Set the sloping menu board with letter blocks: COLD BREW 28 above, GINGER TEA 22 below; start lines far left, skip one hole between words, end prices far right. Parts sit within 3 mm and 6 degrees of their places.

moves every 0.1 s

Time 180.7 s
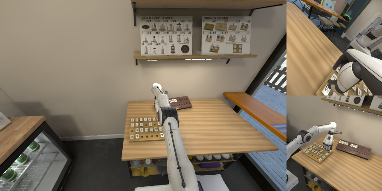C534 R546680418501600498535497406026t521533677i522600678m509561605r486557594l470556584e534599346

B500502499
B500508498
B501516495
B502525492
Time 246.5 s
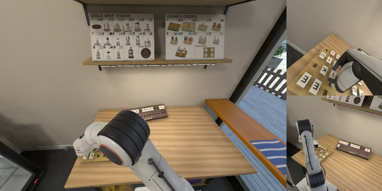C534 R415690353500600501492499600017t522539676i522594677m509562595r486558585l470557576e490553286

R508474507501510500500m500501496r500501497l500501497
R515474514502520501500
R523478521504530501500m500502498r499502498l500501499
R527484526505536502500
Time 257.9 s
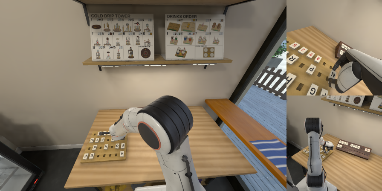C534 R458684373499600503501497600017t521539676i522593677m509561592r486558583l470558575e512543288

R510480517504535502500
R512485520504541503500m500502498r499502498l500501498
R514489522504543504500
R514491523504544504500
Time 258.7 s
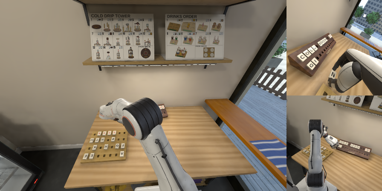C534 R470673395497598520598499519018t521539676i522594678m509564589r486561579l469559572e500555303

R515497524504546511500
R514498524503544512500
R514499525503544513500
R515499525503543515500
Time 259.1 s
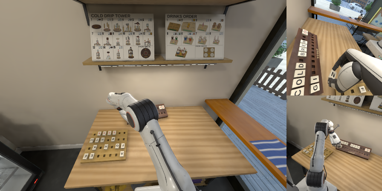C534 R475672406496596528586518453018t521539676i522594678m509564589r486561579l469559572e499566317

R515500525503542516500
R515502525503541517500
R513505524503538517500
R511509523503531515500
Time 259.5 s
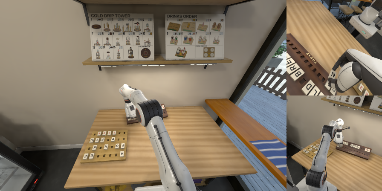C534 R480674416494593535545534417018t521539676i522594678m509564589r486561579l469559572e507574328

R507513520502522512500
R503514512501511507500
R501512507
hold
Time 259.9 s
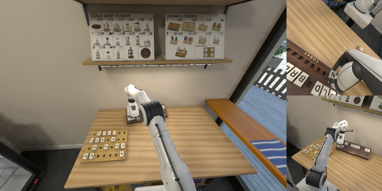C534 R481680422492592538523538410018t521539676i522594678m509564589r486561579l469559572e510580333

R501500501
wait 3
R501499499
hold
hold
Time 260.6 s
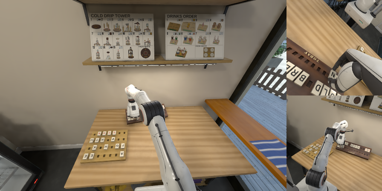C534 R481680422492592538523539411018t521539676i522594678m509564589r486561579l469559572e510580333

R501502500501500501500
R502506501
R501507501
R500507502
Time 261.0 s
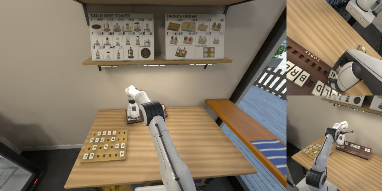C534 R481683423491592539523540411018t521539676i522594678m509564589r486561579l469559572e510580334

R500506502
R501504501
R501501500
hold
hold
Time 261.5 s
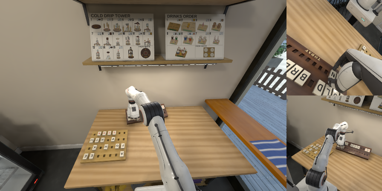C534 R481685424491592539523540411018t521539676i522593678m509564589r486561579l469559572e510582335

Rt501505499i500495499
Rt500499500i500499500
Ri500501500
Rt500499500i501502500
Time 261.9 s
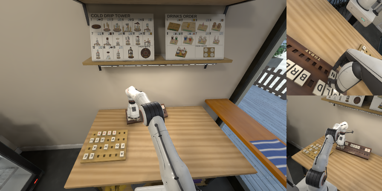C534 R481685424491592539523540411021t521537676i522595678m509564589r486561579l469559572e510582335

Rt500498500i500502500
Rt500497500i500503500
Rt500497500m500500501r500500501l500500501
Ri500502500m500498505r500499502l500499502
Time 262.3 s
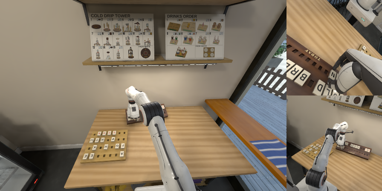C534 R481685424491592539523540411024t521535676i522598678m509564589r486561579l469559572e510582335

Rt500498500r500499502
Rt500498500r500499502l500499502
R501496498m500500501r500499502l501500502
R502492496t500497500r500499502l501499502
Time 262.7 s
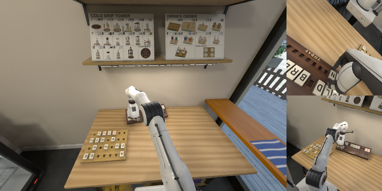C534 R481684424491592539523540411025t521534676i522599678m509562594r486560582l469558575e510582334

R501485490500497499500
R498479483500491496500t501499500m500500502r500500502l501499501
R493478475499481491500i499501500m500499506r500498504l501498503
R489484469498471486500t500501500m500500508r500497505l501497504
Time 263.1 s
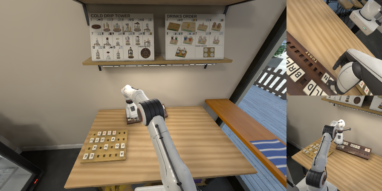C534 R479676416491593537544537418027t522532676i522599678m509562598r486558586l470556578e508574328

R485490466497464483500m499500507r500497505l501498504
R482493464497459482500m499500503r500500503
R482494464497458483500m500500503r500500503l501500502
R482496464497457483500m500500503l500500502
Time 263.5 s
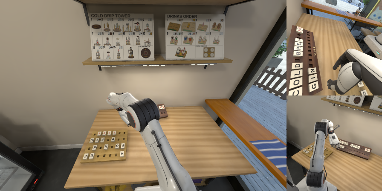C534 R472673400493596528591518462026t521533676i521600678m509561604r486556591l470554582e500564316

R482497465497456484500r499500503l500500502
R482498466496457486500r499501502l500501502
R483499465496457487500
R482500465496456488500l500501501
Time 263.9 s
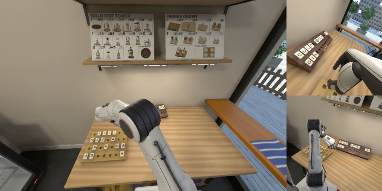C534 R464673385497598519596498527026t521533676i521600678m509561605r486557594l470555584e498555301

R482501465496455490500
R482502465496455492500
R483503466495456493500
R482504467495456494500
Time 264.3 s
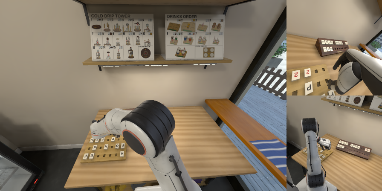C534 R457674372499599512563491577026t521533676i521600678m509561605r486557594l469555584e503546288

R483506468495456496500
R484508469495458497500
R487513474495465498500
R490519481496475500500
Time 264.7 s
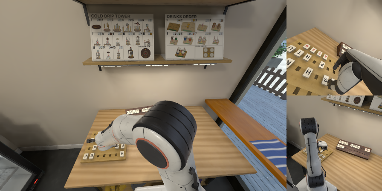C534 R449680358501600504501496600026t521533676i521600678m509561605r486557594l469555584e511541281

R495520489497485501500
R499515496
R501510500499499502500
R501504501
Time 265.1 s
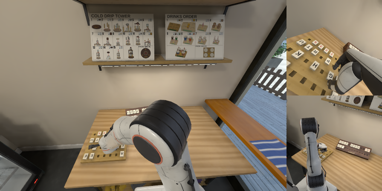C534 R448686355500600502491498600026t521533676i521600678m509561605r486557594l469555584e509542283

R501501500
hold
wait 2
R501501500500501500500i500499500
R500503500t500504500i500495499m500500499r500500499l501500499
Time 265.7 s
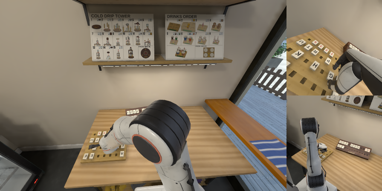C534 R448687356500600502492498600026t521533676i521600678m509561605r486557594l469555584e509542283

R500508499t500500501i500499500m500501500r501500500l501500500
R501510499t500504499i500495499m500500499r500500499l501500499
R501510500t500499500i500501500m500500501r500500501l500500501
R501507500
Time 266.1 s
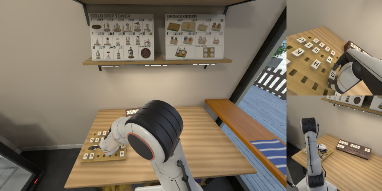C534 R448691355500600501492499600021t522536676i522597677m509561604r486557593l470555584e506544285

R501503500
hold
Rt500498501
hold
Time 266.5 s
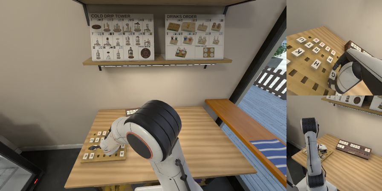C534 R447691356500600501492499600023t521536676i522599678m509561605r486557594l470555585e506544285

Rt500500501i499499501
Rt500506500i499494500
Rt500510500i500489500
R502503499t501504499i501496499r500500499
Rt501509498i501494498m500500497r500500496l501501497
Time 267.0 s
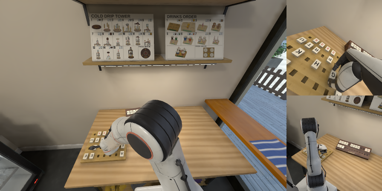C534 R447691356500600501492499600019t521538677i521594679m509561605r486557594l470555585e506544285

Rt501513497i501489497m500499495l501501496
Ri501489497m500500495r500500496
R501501500m500500495r500500496l501501496
R501498500501500499500t501513497m500500495r500500496
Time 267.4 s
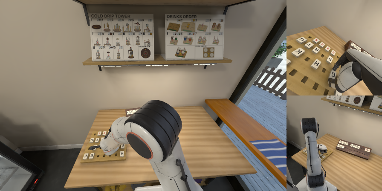C534 R447691356500600501492499600017t521539676i522593677m509561599r486557589l470557580e506544285

R501494500m500500496r500501496l500501497
R502489500501501500500m500500496r500501496l500501497
R504481502501504500500m500500496r500501496l500501497
R505475506501509500500m500500496r500501496l500501497
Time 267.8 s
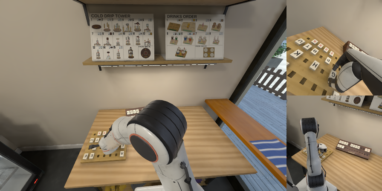C534 R448687356500600502495498600017t521539676i521594677m509561593r486558584l470558575e508543283

R510474514503520501500
R516478521504530502500m500502498r499502498l500501498
R519483526504536503500
R521487529504540503500
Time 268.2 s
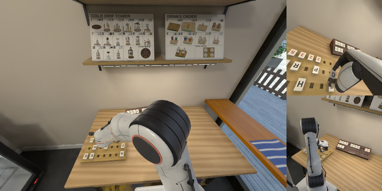C534 R453678363498600507529494596017t521539676i521594677m509563590r486560581l469559573e508543283

R522490530505542504500m500501499r500502498
R522492530505542505500
R523493531504542506500
R523494531504543506500
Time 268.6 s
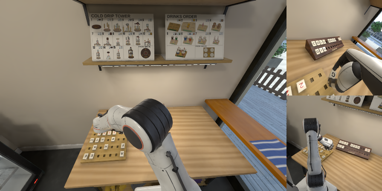C534 R463673379497599515584494554018t521539676i521594677m509564589r486561579l469560572e502548293

R522495531504542507500
R522497531504541509500
R523497531504541510500
R523498531504541511500
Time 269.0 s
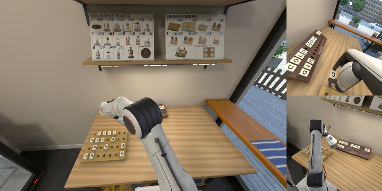C534 R472671393496597524600506492018t521539676i521594677m509564589r486561579l469560572e500557306

R522499531503540513500
R522499532503540514500
R523500533503540515500
R522502532503538515500
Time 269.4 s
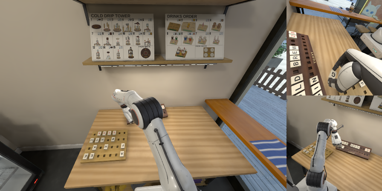C534 R480671405495595530579522443018t521539676i521594677m509564589r486561579l469560572e505566320

R522504531503536516500
R519507529503532515500
R514512526503524512500
R509516520502516509500
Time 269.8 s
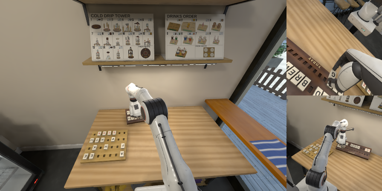C534 R488674419493593537533537413018t521539676i521594677m509564589r486561579l469560572e512574330

R504515513502507505500
R501510507502501502500
R500505502
hold
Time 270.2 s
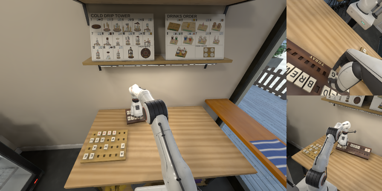C534 R489680424492592539522539411018t521539676i521594677m509564589r486561579l469560572e514578333

hold
hold
hold
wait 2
R500501500500499500500
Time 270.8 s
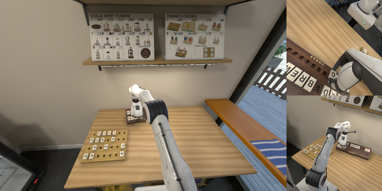C534 R489680424492592539522540411018t521539676i521594677m509564589r486561579l469560572e514578333

R499504501500498500500
R499507502500498500500
R500507503
R500505502
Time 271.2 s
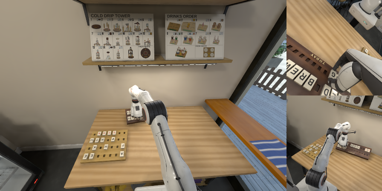C534 R488683425491592539524540411018t521540676i521594677m509564589r486561579l469560572e513580335

R500503501
hold
hold
R501499499
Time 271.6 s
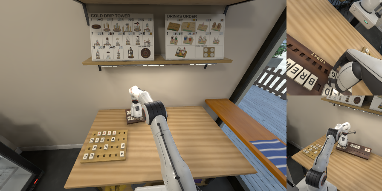C534 R488684426491592539524540412018t521540676i521594677m509564589r486561579l469560572e513581335

hold
Rt500509498i501492498
Rt500503499i500497499
Rt500499500i500501500
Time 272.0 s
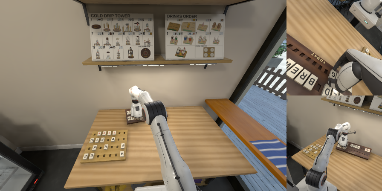C534 R488684426491592539524540412019t521539676i521594677m509564589r486561579l469560572e513581335

Rt500499500i500501500
Rt500498500i500502500
Rt500498500i500502500
Rt500497500i500503500
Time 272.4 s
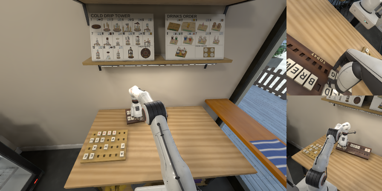C534 R488684426491592539524540412022t521537676i521597677m509564589r486561579l469560572e513581335

Ri500502500
Ri501500500
Ri500499500
R501498499t500498500
R501494497
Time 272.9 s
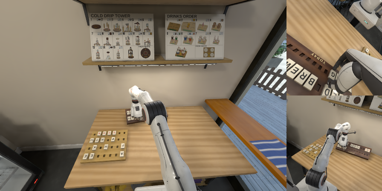C534 R488684426491592539524540412024t521535676i521598677m509564589r486561579l469560572e513581335

R501489494500499500500
R498482487500496498500
R492477479500490495500t500499500i500501500m500499504r500499502l500499502
R481479470499480491500i500502500m500498509r500495505l500500504
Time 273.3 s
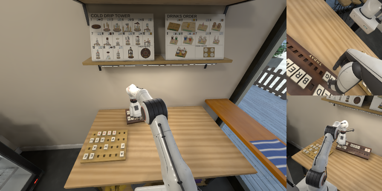C534 R486676419490592538536539415025t521534676i521598677m510563592r486560581l469559574e512574330

R470484463498472487500m500497511r500499507l500498505
R463489459497466484500m499500509r500499505l501497508
R460492457497463483500m499500506r500502506
R460494458497462484500l501500502
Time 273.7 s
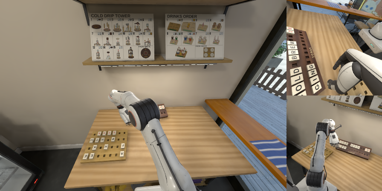C534 R470672401493595531581523446026t521533676i521600678m509561603r486559589l469556582e501566318

R459496458497461485500m500500503r500500503l501500502
R459497458497461486500r500499502l501500502
R459498458497461487500
R459499458496461489500r500499502l500499502
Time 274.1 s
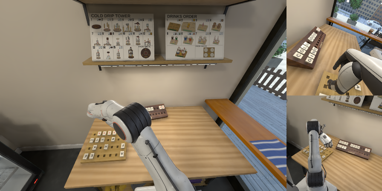C534 R452671383496597523600503503026t521533676i521600678m509561605r486559591l470556584e492561304

R459500459496461490500
R459500459496460491500r500499502
R459501458496459492500
R460502459496460493500
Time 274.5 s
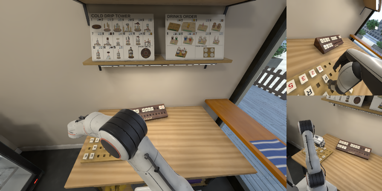C534 R433672365499599514579492561026t521533676i521600678m509561605r486557594l469555585e488556291

R460503460495460494500
R460504461495460496500
R460506460495459497500
R463509463495462498500
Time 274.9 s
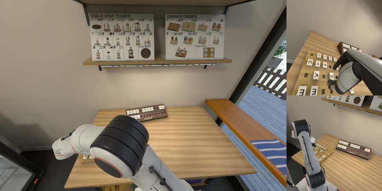C534 R416675347501600507528493596026t521533676i521600678m509561605r486557594l469555585e489552281

R466512467495466499500
R474518475495474500500
R483521484496482501500
R493519493498491502500
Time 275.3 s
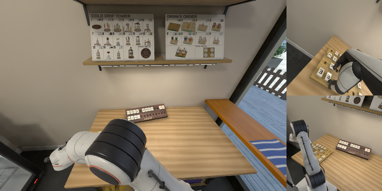C534 R406682337502600502494498600026t521533676i521600678m509561605r486557594l469555585e488552278

R499513498
R501507501
hold
R501500501
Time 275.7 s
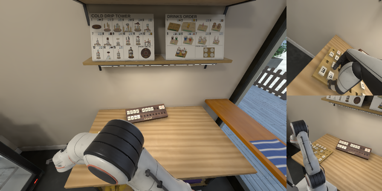C534 R405686337501600502492498600026t521533676i521600678m509561605r486557594l469555585e486553279

hold
hold
R501502500i500501500
R501504501499500501500t501504500i501497500m500501499r500500499l501501498
R501508501t500501500i500499500m500501501r499500500l501500500
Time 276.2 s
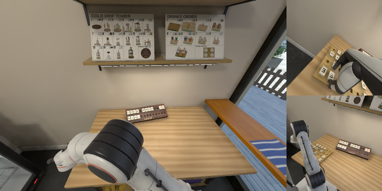C534 R405688337500600501492499600024t521535676i522600678m509562604r486557593l470556584e486553279

R501511500t500502500i500498500m500500501
R501510499t500506499i500494499m500500498r500500498l500500498
R500506500t500499500i500501500m500500501r501500500l500501500
R501503500t500503500i500497500m500500499r500500499l500500499
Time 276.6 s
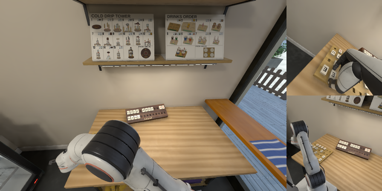C534 R405692337500600500492499600020t521538676i522598677m509562605r486557593l470556584e484555280

Rt500496501i499502501m500500502r500500502l500500501
Ri499502501
Rt501501500i500499500m500500499r500500499l501500499
Rt501503499i500498499m500500496r500500496l501501497
Rt501507499i500494499m500500495r500500496l501501496
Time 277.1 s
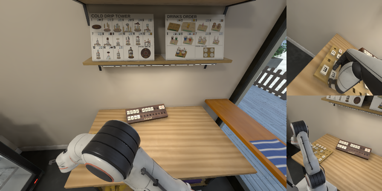C534 R405691337499600501492499600020t521537676i522597678m509562603r486557592l470556583e484555280

Rt501510498i501491498m500500495r500500496l501501496
R502500500m500500495r500500496l501501497
R502498500t501510498i501491498m500500496r500500496l500501497
R501493500m500500496r500501496l500501497
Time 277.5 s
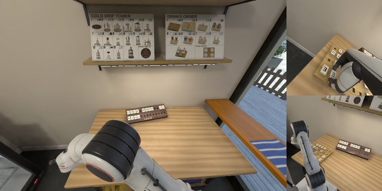C534 R405691337500600500492500600017t521540676i522594677m509562596r486557586l470558577e484555280

R502486501501501500500m500500496r500501496l500501497
R506477504501505500500t501510498i501491498m500500496r499501496l500501497
R513471510501511501500m500501496r499501496l500501497
R525473520503522501500
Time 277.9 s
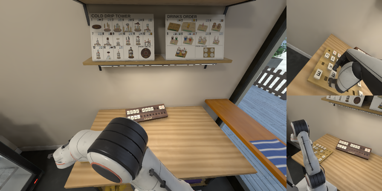C534 R408683339499600502501498600017t521540676i522594677m509562592r486558582l469559574e489552279

R536478530504531501500m500502498r500502498
R542482536504537503500
R545485539505541504500
R547489539505542504500
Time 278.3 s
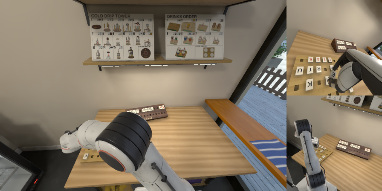C534 R427674357496599511558494581018t521540676i522594677m509564590r486560580l469559573e491551283

R546491539504541504500
R547493540504542505500
R547494539504542506500
R548495541504542507500
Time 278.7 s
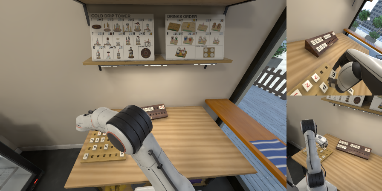C534 R447670374495598519595499531018t521540676i522594677m509564589r486560580l469559573e492555293

R547496541504541509500
R548498541504541510500
R547498539503540510500
R546498539503539511500
